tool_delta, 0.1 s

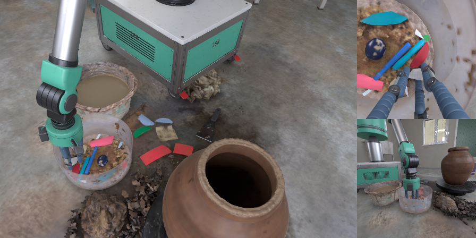R -285 826 511, -5 100 -4, -14 -4 -99, 31. Camera 855, 7 74 66, 100 -10 0

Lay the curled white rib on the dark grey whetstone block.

R500501487500500500494
